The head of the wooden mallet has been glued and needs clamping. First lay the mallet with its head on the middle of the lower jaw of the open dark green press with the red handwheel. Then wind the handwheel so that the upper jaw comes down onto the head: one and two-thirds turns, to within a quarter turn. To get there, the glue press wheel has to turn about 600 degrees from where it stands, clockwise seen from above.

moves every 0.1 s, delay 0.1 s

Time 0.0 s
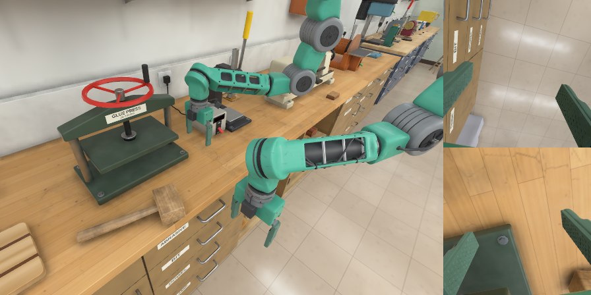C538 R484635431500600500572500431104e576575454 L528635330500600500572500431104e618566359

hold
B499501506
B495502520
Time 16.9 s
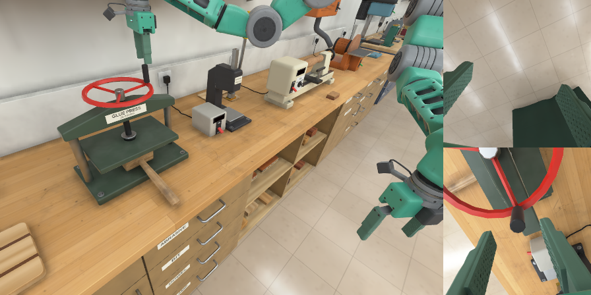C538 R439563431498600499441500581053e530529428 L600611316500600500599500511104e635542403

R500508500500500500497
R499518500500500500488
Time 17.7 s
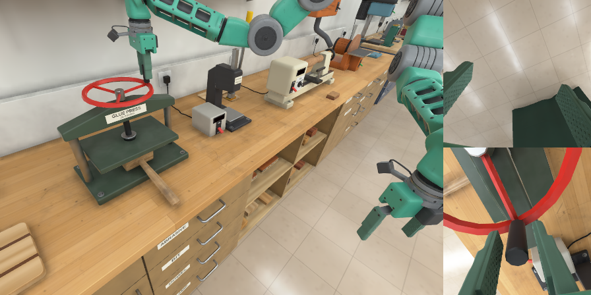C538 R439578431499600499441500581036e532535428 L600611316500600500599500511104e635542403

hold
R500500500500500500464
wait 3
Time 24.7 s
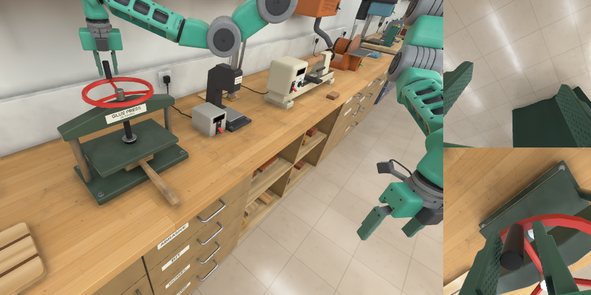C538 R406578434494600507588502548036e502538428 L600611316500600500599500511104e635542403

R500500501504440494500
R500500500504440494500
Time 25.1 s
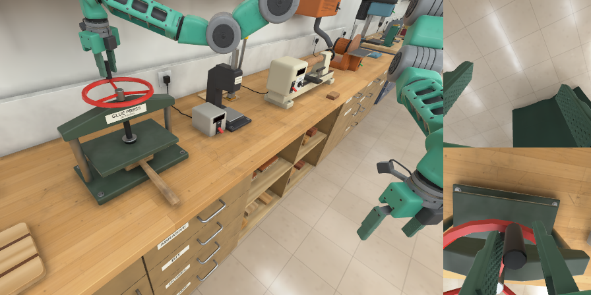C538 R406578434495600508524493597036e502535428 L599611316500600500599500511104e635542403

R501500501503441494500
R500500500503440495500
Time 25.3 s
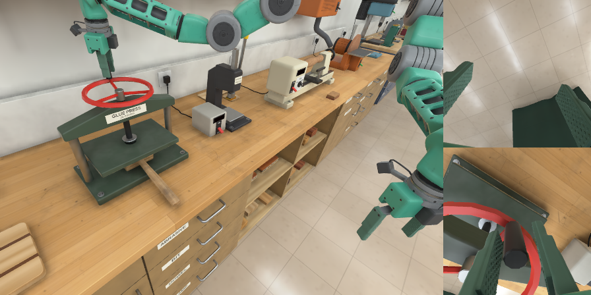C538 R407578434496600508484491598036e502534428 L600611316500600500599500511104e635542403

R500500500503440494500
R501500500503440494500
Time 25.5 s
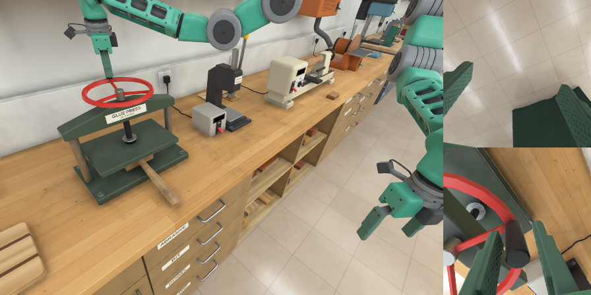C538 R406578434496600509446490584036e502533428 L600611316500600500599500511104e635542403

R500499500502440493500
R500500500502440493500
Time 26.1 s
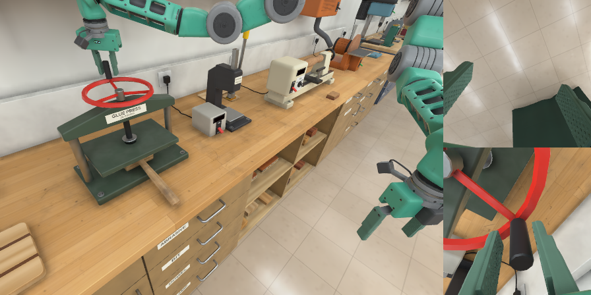C538 R407578434498600510401499488036e502529428 L600611316500600500599500511104e635542403

R520500510498518500500
R531501513497533500500
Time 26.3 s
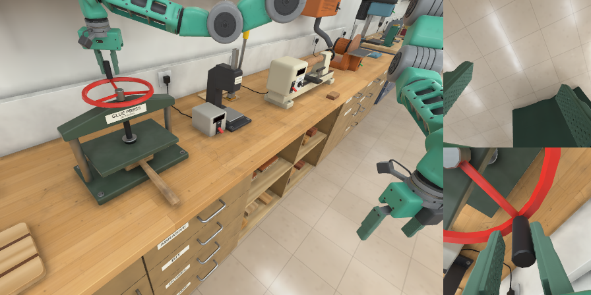C538 R409578436499600509400500490029e503528428 L599611316500600500599500511104e635542403

R542501508496543500500
R548500502495550501500
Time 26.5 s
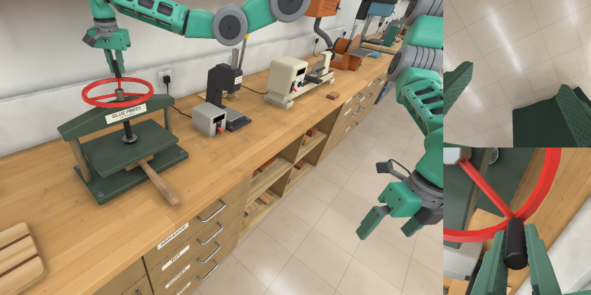C538 R415578439501600507401500514020e506530429 L599611316500600500599500511104e635542403

R550500492494553503500
R549500483494554504500
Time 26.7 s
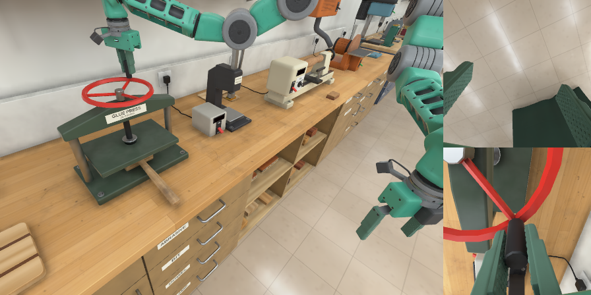C538 R424578439502600503412500547020e514532430 L599611316500600500599500511104e635542403

R543500474495554505500
R537500466497554506500
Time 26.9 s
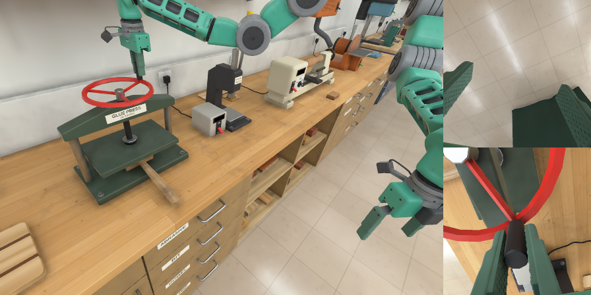C538 R434578436499600500435500576020e524535429 L600611316500600500599500511104e635542403

R530500459498553506500
R522500454499553506500
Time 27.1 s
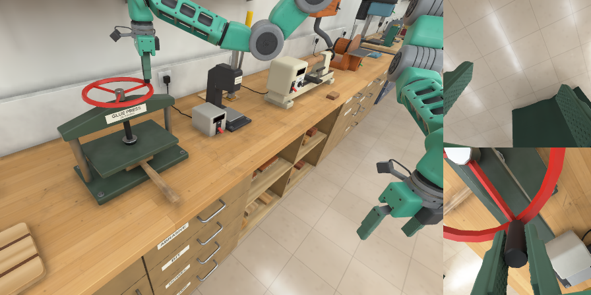C538 R441578429495600498467500594020e533538428 L600611316500600500599500511104e635542403

R512500451500553505500
R503500450501552504500
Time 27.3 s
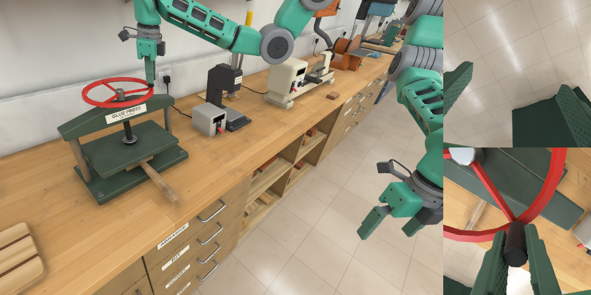C538 R445578421491600500503500600020e541540429 L600611316500600500599500511104e635542403

R493500450501552503500
R484500452501552501500
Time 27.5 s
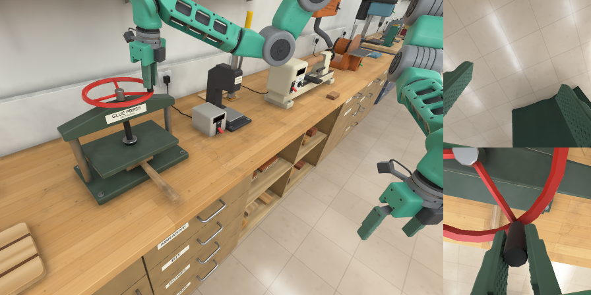C538 R446578411490599505539500592020e541542430 L600611316500600500599500511104e635542403

R475500455500552500500
R466500460499553500500
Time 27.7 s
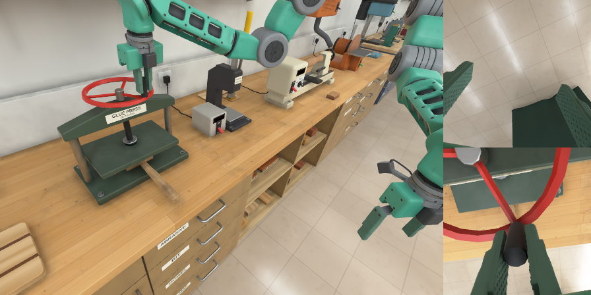C538 R444578404491599507562500578020e536543429 L600611316500600500599500511104e635542403

R459500468498552499500
R453500476497553499500
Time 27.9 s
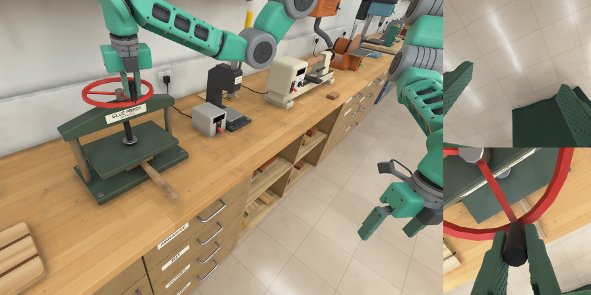C538 R437578394495599510591500543020e526543425 L600611316500600500599500511104e635542403

R451500486496552500500
R448500495495554500500
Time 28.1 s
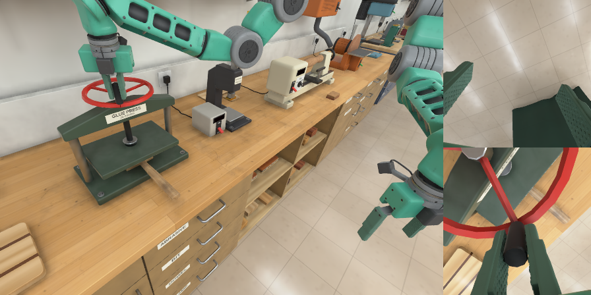C538 R428578389499600509600500508020e515542420 L600611316500600500599500511104e635542403

R448500506494554501500
R450500516494553503500
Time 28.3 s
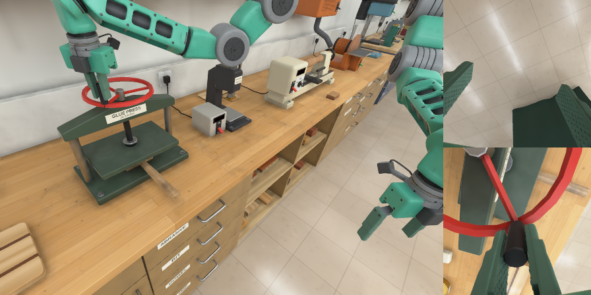C538 R421578388501600507598500481020e505541417 L600611316500600500599500511104e635542403

R455500526495553504500
R460500534495553505500
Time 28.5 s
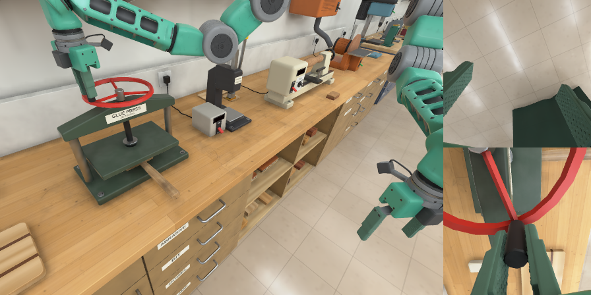C538 R409578391501600501580500440020e497539416 L599611316500600500599500511104e635542403

R467500542496554506500
R476500548497554506500
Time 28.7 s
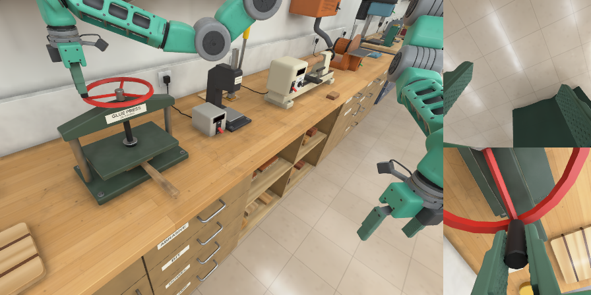C538 R401578398498600499553500415019e493538418 L599611316500600500599500511104e635542403

R485500550499552505500
R495500548500547505500
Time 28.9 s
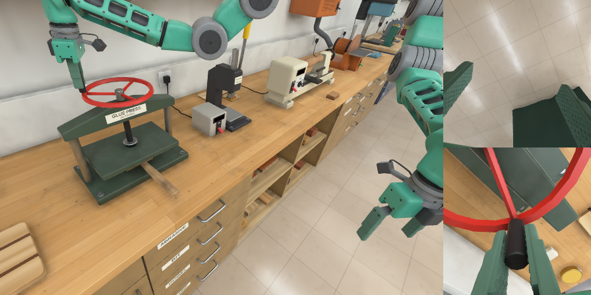C538 R396578406494600499520500402019e491538421 L599611316500600500599500511104e635542403

R502500540500538504500
R506500530500529503500
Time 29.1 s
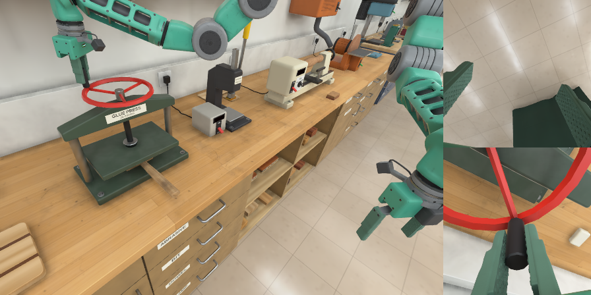C538 R395578413492600500496500400019e492539423 L599611316500600500599500511104e635542403

R506500519500519502500
hold
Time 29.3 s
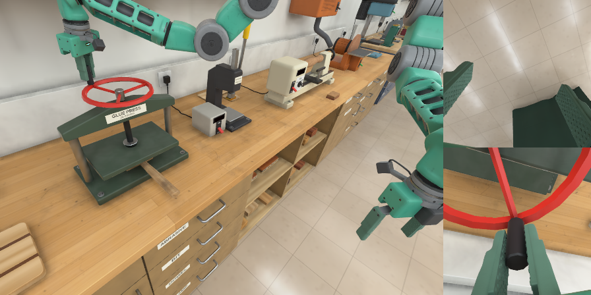C538 R396578420490599503472500404019e493540425 L599611316500600500599500511104e635542403

R503500504500503501500
hold
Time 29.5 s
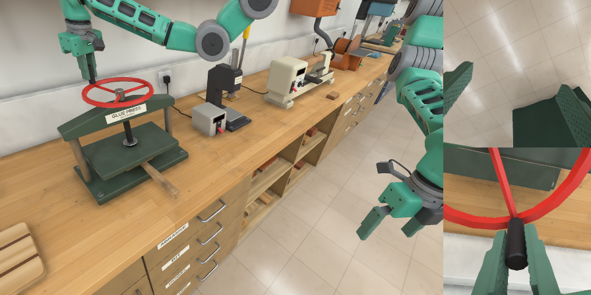C538 R396578421490599503468500405019e494541425 L599611316500600500599500511104e635542403

hold
R503500501500500501529
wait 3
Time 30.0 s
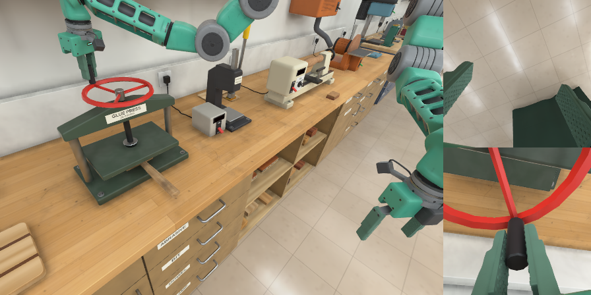C538 R396578421490599503468500405019e494541425 L599611316500600500599500511104e635542403

hold
R499500500
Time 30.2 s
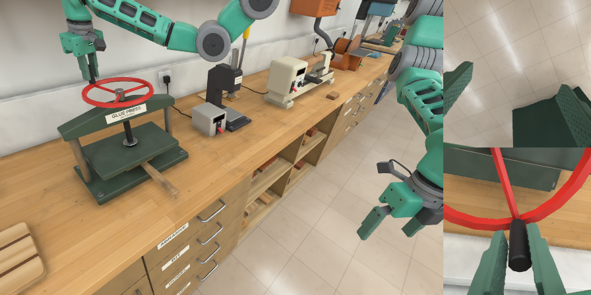C538 R397578422490599503468500405028e495541426 L600611316500600500599500511104e635542403

hold
hold
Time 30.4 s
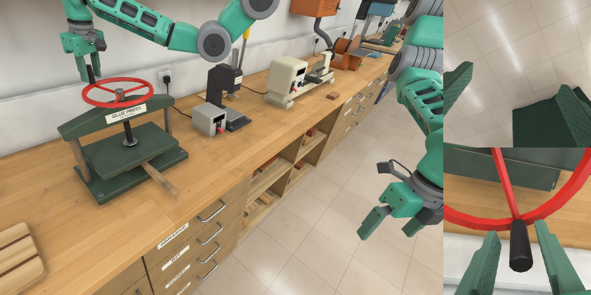C538 R397578422489599503468500405046e495541426 L600611316500600500599500511104e635542403

R501496500
R503488499
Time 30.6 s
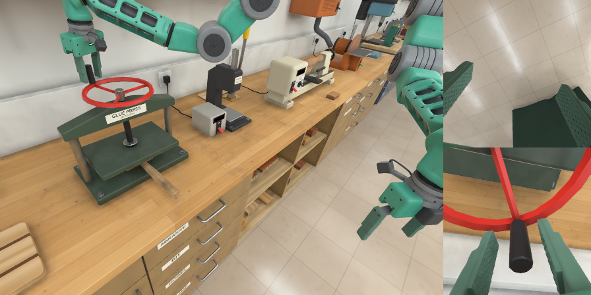C538 R397578422489599503468500405048e495541425 L600611316500600500599500511104e635542403

R506477497500500500508
R511466494
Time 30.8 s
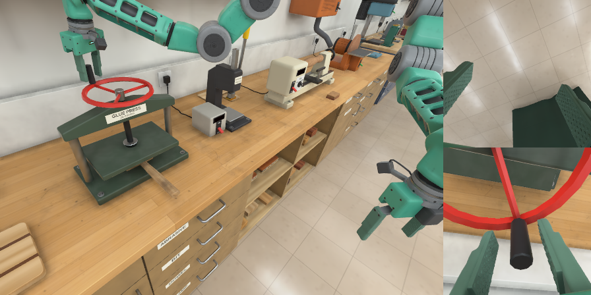C538 R398577422489599503468500405048e495541425 L600611316500600500599500511104e635542403

R519460489500500500515
R527460483e511492495 Le500500499
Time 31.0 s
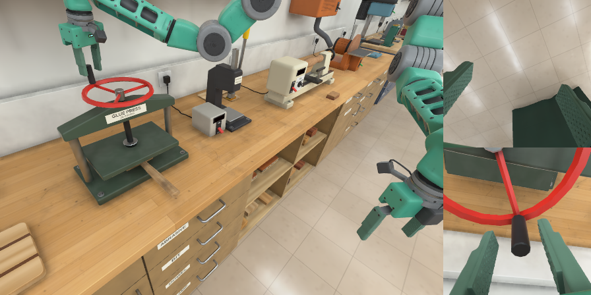C538 R400570421489599503468500405048e495540425 L600611316500600500599500511104e635542403

R532468478500500499519e518490494 Le500500499
R534478476e523489495 Le500500499
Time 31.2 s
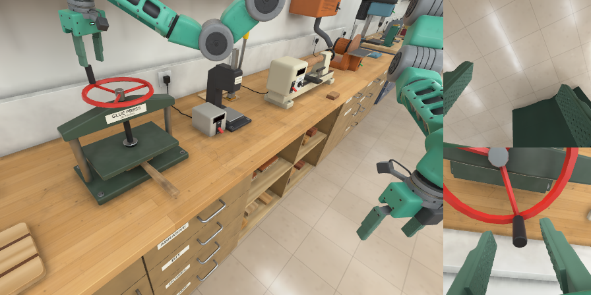C538 R404562418489599503468499405056e497539424 L599611316500600500599500511104e635542403

R530488478500500499505e523491496 Le500501500
R523495483e518494498
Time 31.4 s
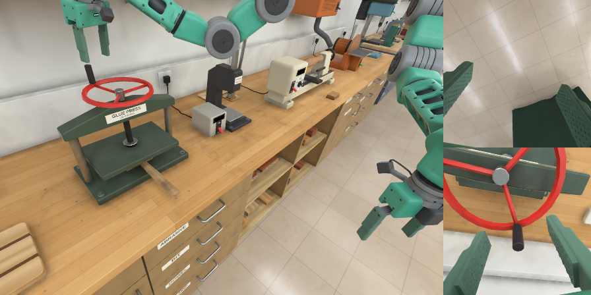C538 R411557413489599503468499405068e501537423 L599611316500600500599500511104e635542403

R513498490e512495499 Le500500500
R506500495
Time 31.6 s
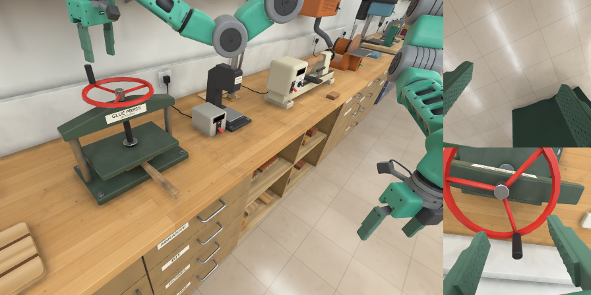C538 R415556410489599503468500405070e506536423 L600611316500600500599500511104e635542403

hold
hold
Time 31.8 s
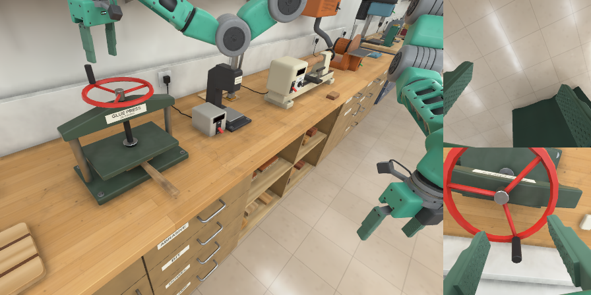C538 R417556408489599503468500405070e507535423 L600611316500600500599500511104e635542403

hold
hold
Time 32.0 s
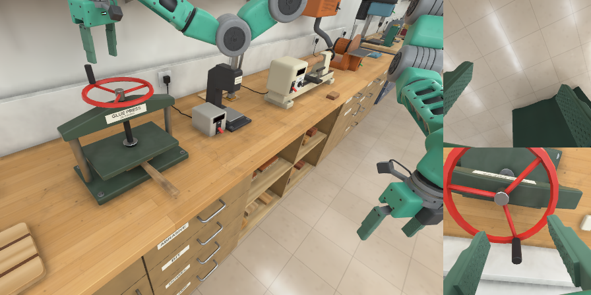C538 R418556408489599503468500405070e507535423 L600611316500600500599500511104e635542403

hold
hold
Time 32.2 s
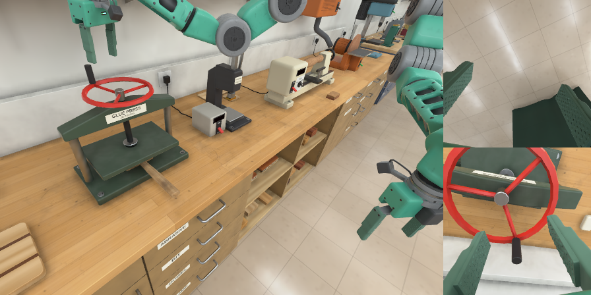C538 R417556408490599503468500405070e507535423 L600611316500600500599500511104e635542403

hold
hold
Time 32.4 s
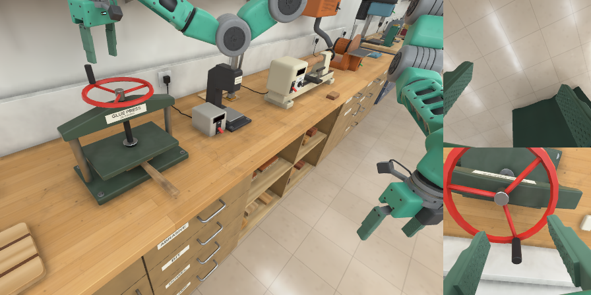C538 R417556408490599503468500405070e507535423 L600611316500600500599500511104e635542403

hold
hold
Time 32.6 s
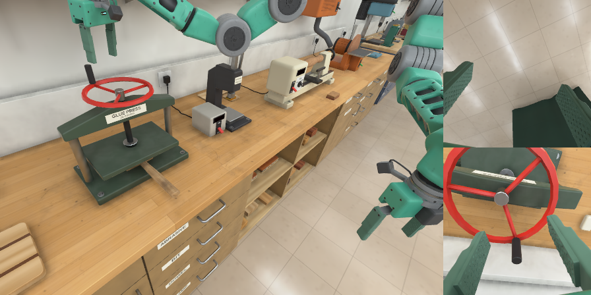C538 R417556408490599503468500405070e507535423 L600611316500600500599500511104e635542403

done
